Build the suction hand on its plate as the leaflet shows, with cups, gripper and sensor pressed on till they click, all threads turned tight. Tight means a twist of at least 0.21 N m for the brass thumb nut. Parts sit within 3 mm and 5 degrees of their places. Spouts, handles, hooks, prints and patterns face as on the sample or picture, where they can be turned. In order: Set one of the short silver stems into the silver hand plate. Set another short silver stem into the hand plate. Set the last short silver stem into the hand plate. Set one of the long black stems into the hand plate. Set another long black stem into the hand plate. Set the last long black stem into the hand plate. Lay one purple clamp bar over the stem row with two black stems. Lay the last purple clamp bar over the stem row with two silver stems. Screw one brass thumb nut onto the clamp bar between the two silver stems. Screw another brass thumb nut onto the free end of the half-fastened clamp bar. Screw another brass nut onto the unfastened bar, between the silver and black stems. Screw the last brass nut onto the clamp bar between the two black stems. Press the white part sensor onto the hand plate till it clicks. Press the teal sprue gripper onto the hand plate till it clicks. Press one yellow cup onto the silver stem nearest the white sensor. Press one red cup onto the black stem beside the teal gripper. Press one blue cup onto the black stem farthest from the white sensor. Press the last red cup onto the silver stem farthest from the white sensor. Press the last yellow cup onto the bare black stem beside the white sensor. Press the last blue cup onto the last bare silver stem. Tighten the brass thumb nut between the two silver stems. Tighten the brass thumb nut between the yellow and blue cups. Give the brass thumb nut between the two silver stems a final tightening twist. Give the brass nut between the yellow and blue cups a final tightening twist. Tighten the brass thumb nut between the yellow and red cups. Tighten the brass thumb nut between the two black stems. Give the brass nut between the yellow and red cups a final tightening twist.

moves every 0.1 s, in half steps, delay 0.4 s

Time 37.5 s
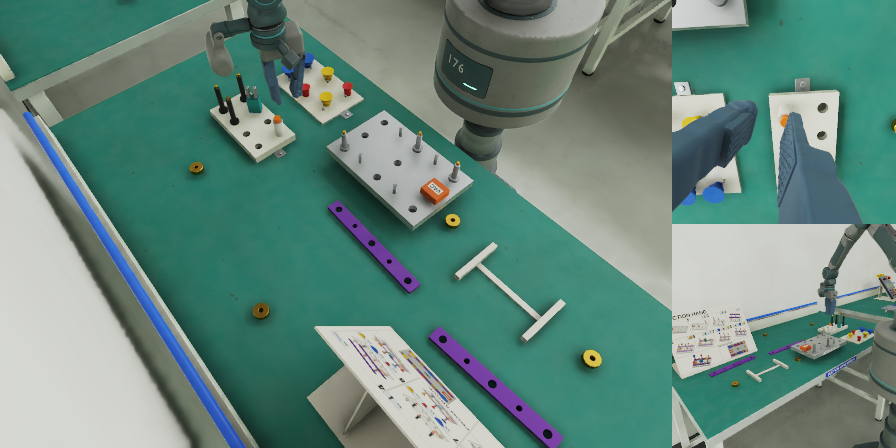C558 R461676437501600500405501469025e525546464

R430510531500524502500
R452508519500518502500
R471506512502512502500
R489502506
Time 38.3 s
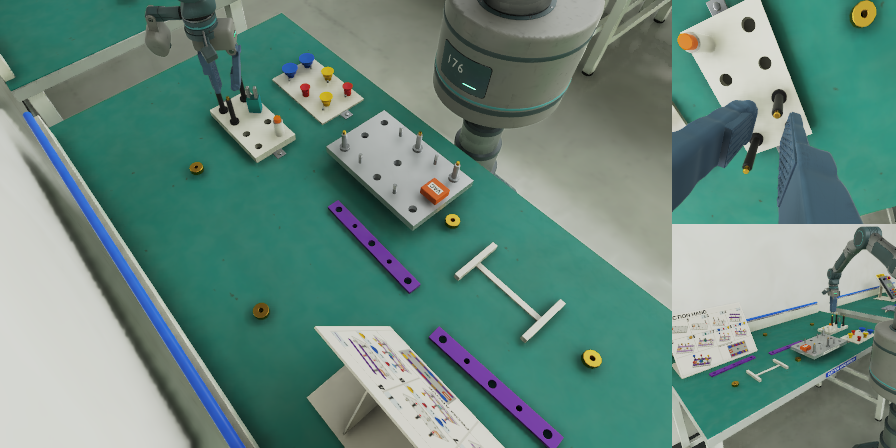C558 R428681451501600500400501500025e507567471

hold
R504498497
R505498495
hold
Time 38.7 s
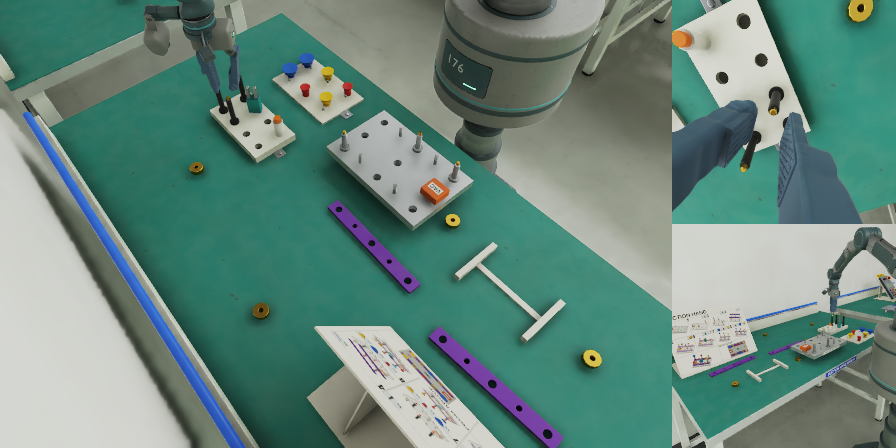C558 R428681452500600500400500501025e507567471

hold
hold
R504504501
R504514501
R506532501
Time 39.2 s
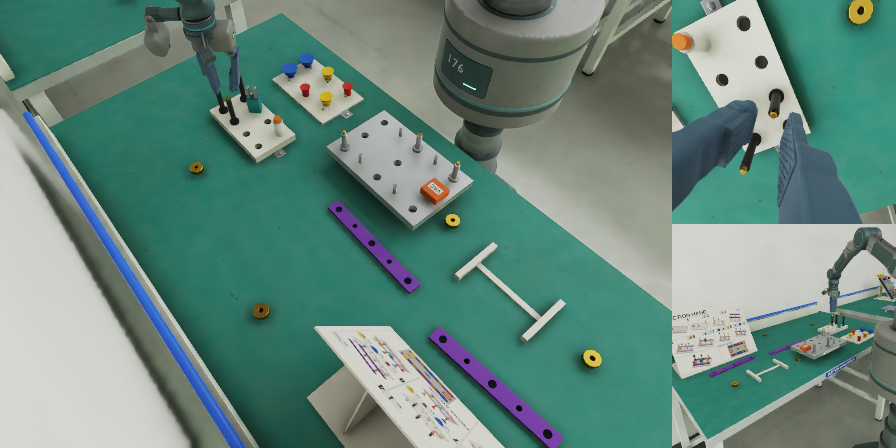C558 R428682451500600500400500501025e507567471

R506546501
R504560501
R502566502
R504560499
R506548499
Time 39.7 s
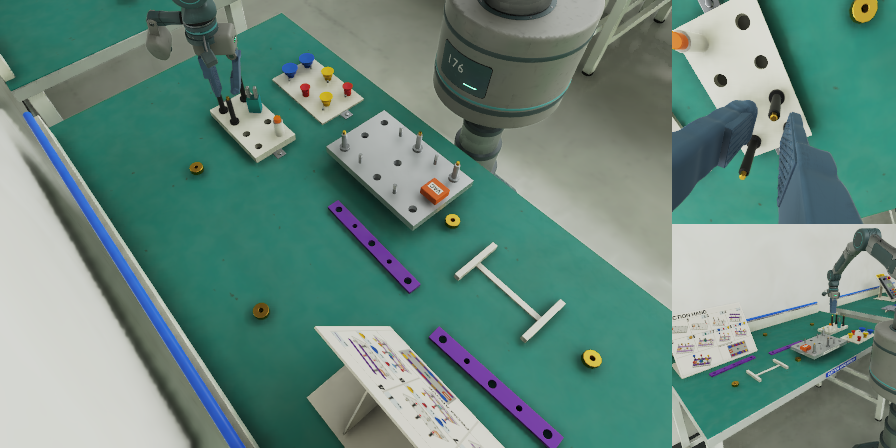C558 R428685451500600500400500501025e506569471

R506530499
R506518501
hold
R504500499
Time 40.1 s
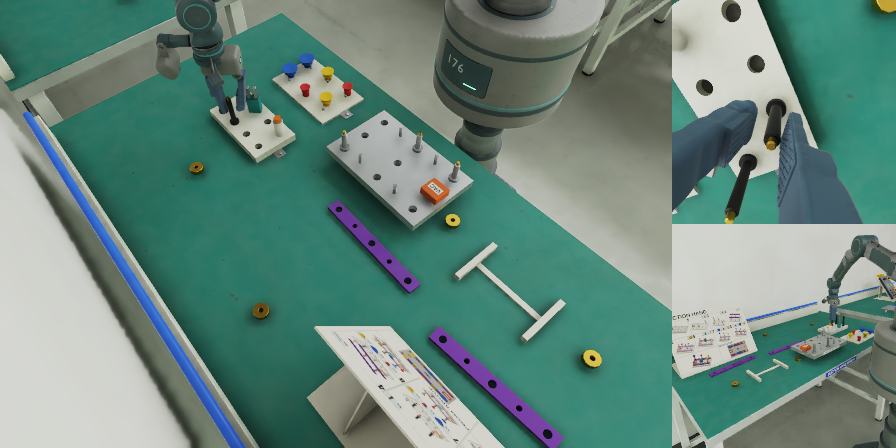C558 R428698452501600500400501501025e503576470

hold
R504498499500500502475
hold
R504496499500500500500
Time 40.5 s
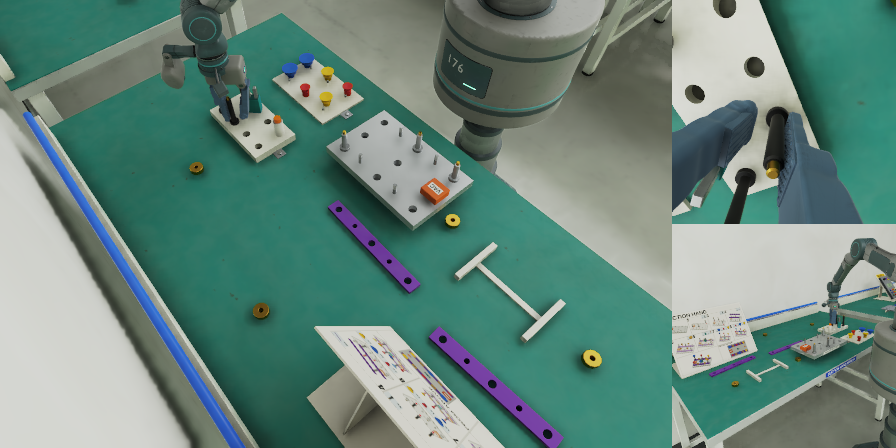C558 R429703452500600500400500501025e502579470

hold
hold
hold
hold
